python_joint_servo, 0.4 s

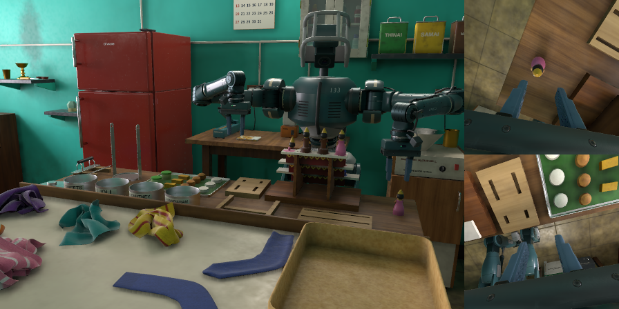R joints 92 72 -73 126 -78 105 -125, 344 -293 211, 0 0 -100, -1 -100 0, 42. L joints 100 58 -102 98 95 -86 52, 475 309 122, 0 0 -100, 22 -97 0, 45. Torso joints 330. Base. Camera 1822 228 475, -92 -33 -22, -34 94 1
right.servo_j([1.611, 1.261, -1.266, 2.191, -1.356, 1.836, -2.175])
right.gripper.move(0.042)
left.servo_j([1.738, 1.014, -1.775, 1.702, 1.652, -1.496, 0.903])
left.gripper.move(0.045)
torso.move(0.330)
base.move(0.000, 0.000, 0.000)

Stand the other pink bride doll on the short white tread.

left.servo_j([1.712, 1.033, -1.782, 1.692, 1.633, -1.470, 0.936])
